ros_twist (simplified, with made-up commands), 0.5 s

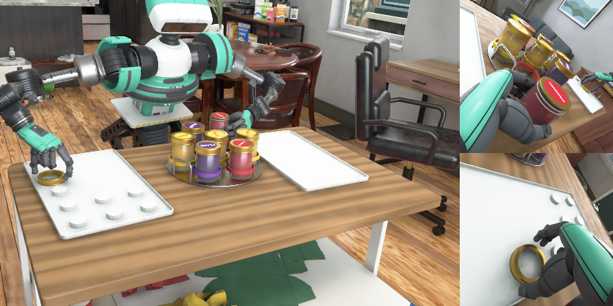R 427 -572 29, 1 0 -100, 77 64 1, 79, tips 15 0 125, 24 94 126, 7 93 125, -10 40 66, -21 39 59. L 422 1 53, -33 -91 -26, -94 34 -1, 59, tips 15 -11 124, 21 -85 126, 4 -86 125, -12 -85 122, -27 -81 109. Base. Camera 1612 -965 580, -71 60 -37, 63 77 6

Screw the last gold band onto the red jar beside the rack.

right_twist: {linear: {x: 0.001, y: 0.001, z: -0.013}, angular: {x: 0.00, y: 0.00, z: 0.00}}
right_gripper: {position: 0.073}
right_thumb: {thumb_x: 0.000, thumb_y: 0.010, thumb_z: 0.000}
right_index: {index_x: 0.000, index_y: -0.010, index_z: 0.000}
right_middle: {middle_x: 0.000, middle_y: -0.010, middle_z: 0.000}
right_ring: {ring_x: 0.000, ring_y: 0.000, ring_z: 0.000}
right_little: {little_x: 0.000, little_y: 0.000, little_z: 0.000}
left_twist: {linear: {x: 0.000, y: 0.000, z: 0.000}, angular: {x: 0.00, y: 0.00, z: 0.00}}
left_gripper: {position: 0.044}
left_thumb: {thumb_x: 0.000, thumb_y: 0.000, thumb_z: 0.000}
left_index: {index_x: 0.000, index_y: 0.000, index_z: 0.000}
left_middle: {middle_x: 0.000, middle_y: 0.000, middle_z: 0.000}
left_ring: {ring_x: 0.000, ring_y: 0.000, ring_z: 0.000}
left_little: {little_x: 0.000, little_y: 0.000, little_z: 0.000}
cmd_vel: {linear: {x: 0.000, y: 0.000}, angular: {z: 0.000}}
